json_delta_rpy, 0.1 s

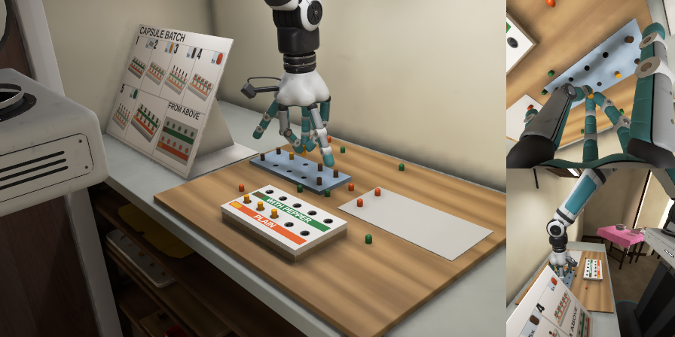R 622 100 73, 0 0 -100, 100 0 0, 4, tips 0 -11 147, 103 -33 138, 6 8 147, -6 8 147, -102 -33 139. Base. Camera 2 -589 451, 53 74 -41, 79 -61 -8

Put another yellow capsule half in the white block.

{"arm": {"position": {"x": -22.0, "y": -20.0, "z": 5.7}, "grip": 0.00}}
